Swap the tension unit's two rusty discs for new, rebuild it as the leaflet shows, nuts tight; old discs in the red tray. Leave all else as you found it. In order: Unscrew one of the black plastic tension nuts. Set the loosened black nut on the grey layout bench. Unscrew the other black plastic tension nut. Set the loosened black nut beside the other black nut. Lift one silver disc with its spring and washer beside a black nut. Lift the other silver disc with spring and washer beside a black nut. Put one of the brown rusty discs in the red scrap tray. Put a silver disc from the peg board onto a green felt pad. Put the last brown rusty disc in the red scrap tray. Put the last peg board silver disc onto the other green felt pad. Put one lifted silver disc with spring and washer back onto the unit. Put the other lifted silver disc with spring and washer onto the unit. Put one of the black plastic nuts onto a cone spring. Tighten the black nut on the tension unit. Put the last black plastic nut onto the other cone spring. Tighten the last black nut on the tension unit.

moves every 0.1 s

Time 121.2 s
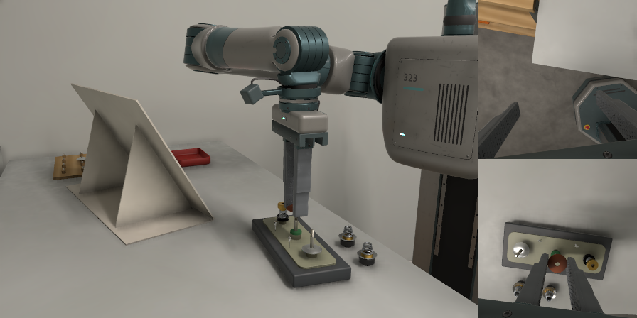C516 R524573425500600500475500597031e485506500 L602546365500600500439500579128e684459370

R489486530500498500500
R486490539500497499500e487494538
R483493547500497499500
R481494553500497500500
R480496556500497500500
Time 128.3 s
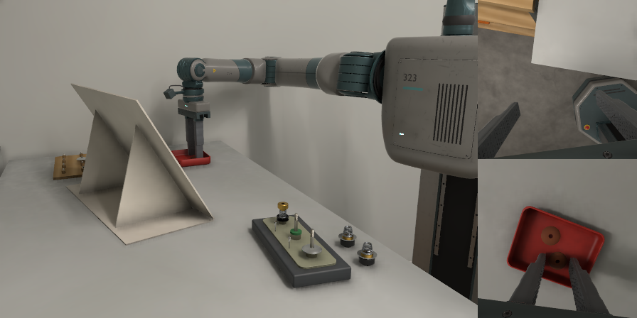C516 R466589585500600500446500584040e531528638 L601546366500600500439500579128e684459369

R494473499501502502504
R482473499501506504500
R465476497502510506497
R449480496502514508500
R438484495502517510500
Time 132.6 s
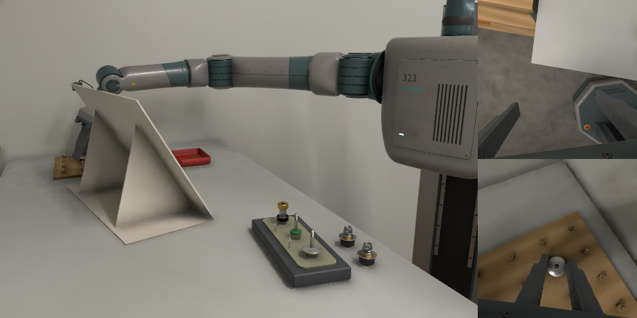C516 R377587578453588513527500596031e488525598 L601546366500600500439500579128e684459370

R508484498501498499500
R515484495501495498500
R524484492502492496500
R531483490502489495500
R538482487503487494500
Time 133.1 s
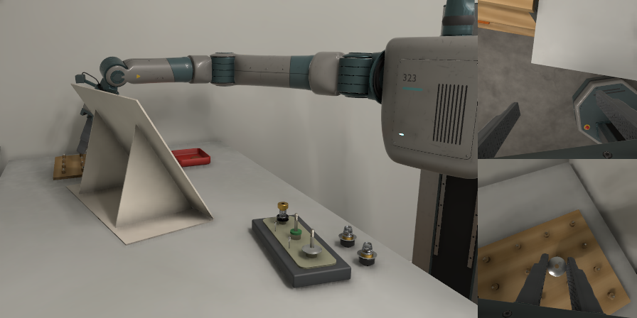C516 R383581576455589511520497598031e491523602 L601546366500600500439500579128e684459370

R544482485503485493500
R550481482504484492500
R554481480504482492500
R556482478504481491500
R557483477503481491500
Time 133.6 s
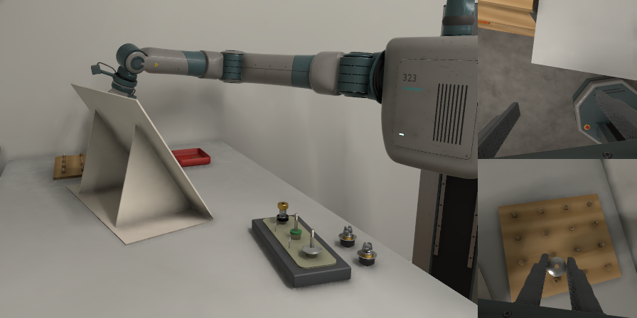C516 R401574569461592507497491600031e498522611 L601546366500600500439500579128e684459370

R556484474502480491500
R555485471502480492500
R553486467502480492500
R552488463502480492500
R548489459501480492500
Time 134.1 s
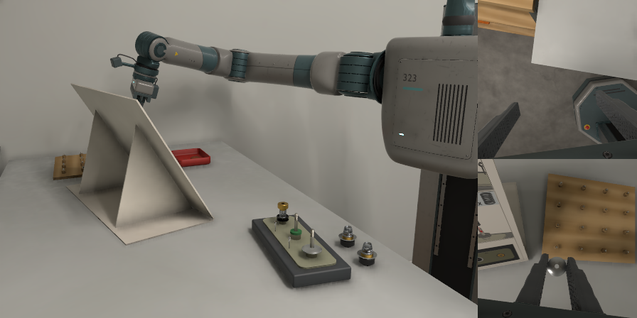C516 R423569557470595501469489595031e502522616 L601546366500600500439500579128e684459370

R545491455501480493500e494493491
R543492453501480493500
R542494451500479493500
R542496451500479493500
R541497450499479494500
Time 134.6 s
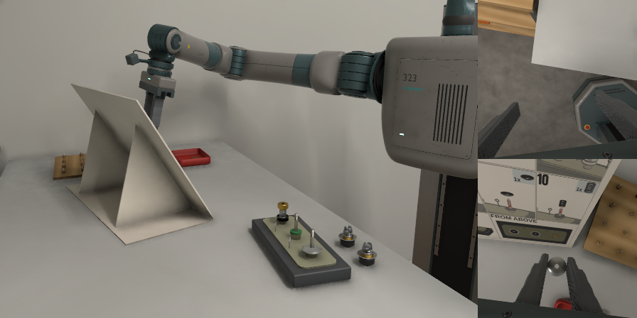C516 R440566539479598495443492582031e498519612 L601546366500600500439500579128e684459370

R540498451499480494500
R540499451499480495500
R540500451498479495500e485492478
R540500450498479495500
R539499451497479495500
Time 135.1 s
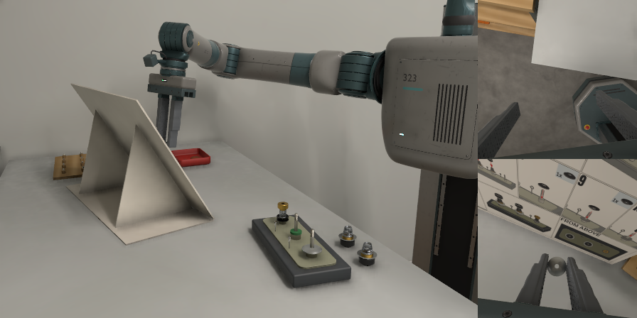C516 R455566519488599489422497563031e493517604 L601546366500600500439500579128e684459370

R539500451497480496500
R538500450497480496500
R538500450496480496500
R538500450496479497500
R538500450496479497500e483495465
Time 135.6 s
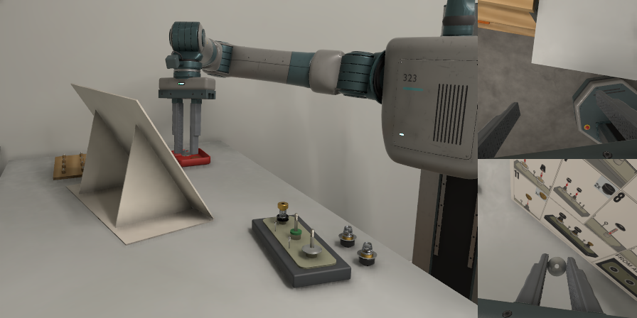C516 R470567499497599483408504538031e486515593 L601546365500600500439500579128e684459370

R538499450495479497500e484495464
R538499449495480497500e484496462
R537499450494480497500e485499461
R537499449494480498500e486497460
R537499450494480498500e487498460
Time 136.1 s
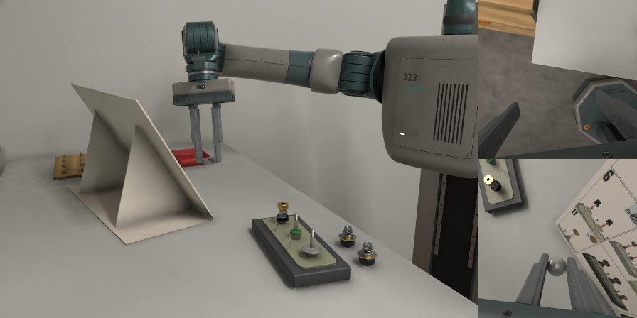C516 R485567479506597478401509510031e480514578 L601546365500600500439500579128e684459369

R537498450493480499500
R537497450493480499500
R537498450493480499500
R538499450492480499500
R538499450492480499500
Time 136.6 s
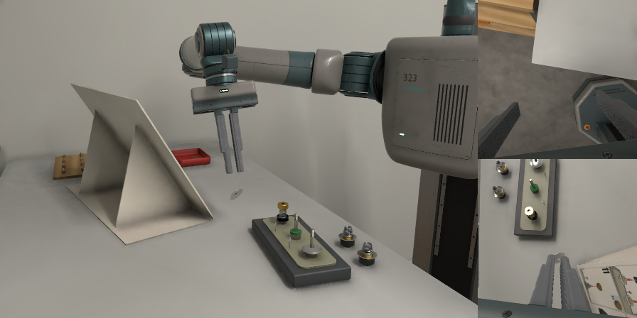C516 R500566458515595472402510482000e475514560 L602546365500600500439500579128e684459370

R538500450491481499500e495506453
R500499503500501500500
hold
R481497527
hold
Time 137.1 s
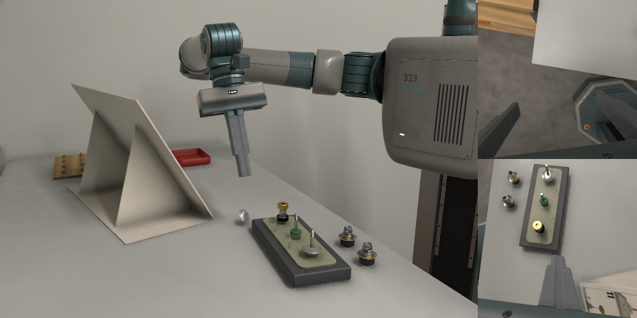C516 R503566454516594471403509476000e475514556 L602546365500600500439500579128e685459370

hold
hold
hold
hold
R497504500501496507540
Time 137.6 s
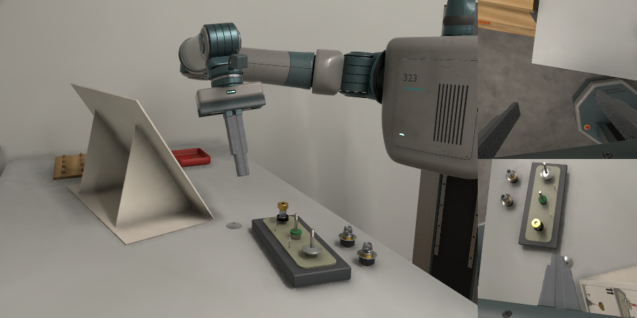C516 R502566454516594471403510477000e475514557 L602546365500600500439500579128e685459370

R493511499503492513540
R490523498507485516534
R490533498512480514500
R491539500516476511500
R492541501518476509500
